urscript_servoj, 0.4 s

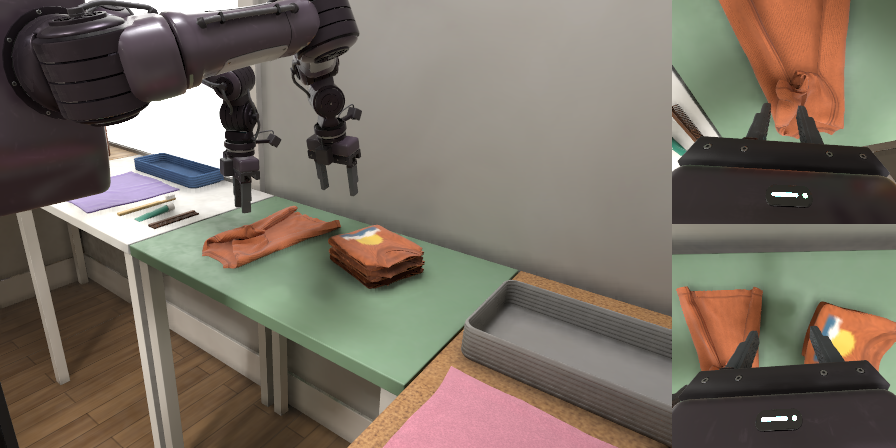R joints 103 17 -116 69 -64 8 139, 644 -117 143, 24 0 -97, 8 -100 2, 70. L joints 100 16 -115 85 -69 11 139, 511 64 90, -1 0 -100, -34 -94 0, 35. Torso joints 733. Base. Camera -192 -777 482, 72 58 -38, 63 -78 2
servoj([1.7922, 0.3016, -2.0272, 1.2058, -1.1237, 0.1355, 2.4320]) # right
rq_move(94) # right
servoj([1.7369, 0.2802, -2.0073, 1.4811, -1.2005, 0.1932, 2.4260]) # left
rq_move(174) # left
set_torso([0.733])
set_base([0.000, 0.000, 0.0000])

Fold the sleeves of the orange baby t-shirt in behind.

servoj([1.6569, 0.2552, -1.9886, 1.3815, -1.2017, 0.1490, 2.6068]) # left
set_base([0.000, 0.000, 0.0001])
